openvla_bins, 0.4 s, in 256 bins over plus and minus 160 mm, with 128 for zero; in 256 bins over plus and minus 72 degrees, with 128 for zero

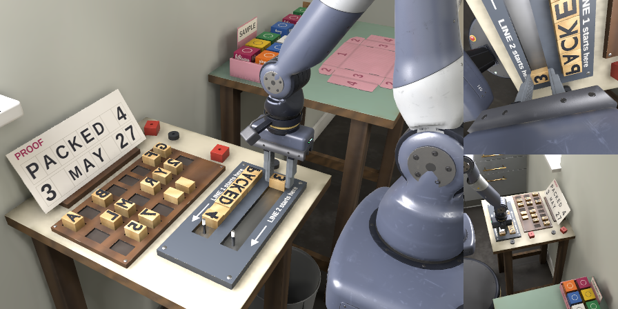R 95 46 938, 2 82 57, -86 -28 42, 33. Base. Camera 607, -1 -82 -57

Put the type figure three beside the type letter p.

128 132 132 128 128 128 58 128 128 128
